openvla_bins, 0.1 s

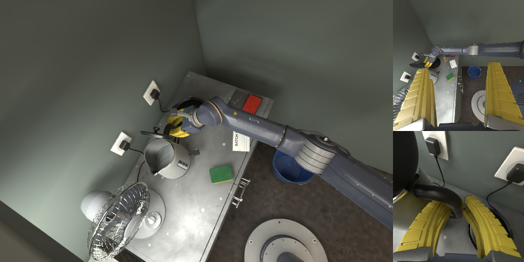R -107 -15 900, -71 22 67, 8 -92 38, 22. L 78 255 304, 36 -61 71, 93 28 -23, 110. Camera 1796, -15 -33 -93

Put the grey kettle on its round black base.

128 128 128 128 128 128 1 128 128 128 128 128 128 255
